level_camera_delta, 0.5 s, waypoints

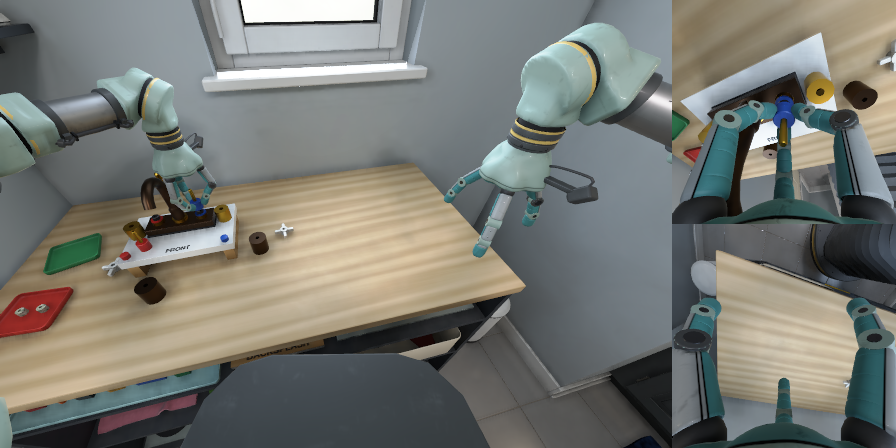R 277 308 333, 0 100 0, -100 0 -1, 142, tips 0 -82 147, 71 41 147, -71 41 147. L -349 377 477, -3 100 -1, 93 3 37, 19, tips 0 18 145, 15 -9 145, -15 -8 146. Base. Camera 510, 0 69 72, 100 0 0

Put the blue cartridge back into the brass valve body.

R500500500 L499515501499500499485t500489495i485508492m514508492 B500500500
